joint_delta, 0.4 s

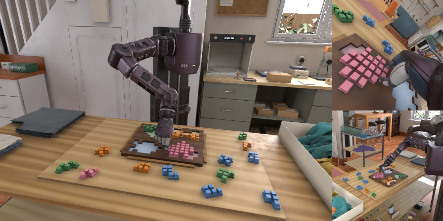R joints 84 58 -119 105 34 -63 110, 503 -299 36, 2 2 -100, 81 -58 0, 18, tips 13 18 104, 12 59 106, 6 38 52, -8 36 47, -18 35 43. Torso joints 697. Base. Camera 1087 -582 444, -85 39 -36, 41 91 3

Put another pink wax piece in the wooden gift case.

R522514507521519484480523t500486500i500517500m500499505r500498505l500498504 B500500500
